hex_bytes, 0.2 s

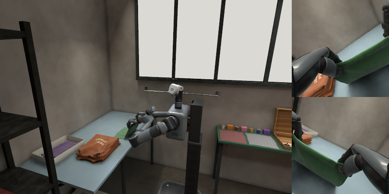R -103 743 1754, -47 88 -11, -85 -42 31, 0, tips 16 37 124, 24 53 126, 6 53 125, -13 53 120. L -169 742 1578, -38 90 21, 85 43 -30, 0, tips 16 -43 124, 24 -57 126, 6 -57 124, -13 -52 120. Base. Camera 1680, 0 26 97, 100 1 0

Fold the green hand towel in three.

80590A80D92B7FC844FFF8008008008008008008008008008008008007F76FE80A6BC80B7DBFFF800800800800800800800800800800800800800800800
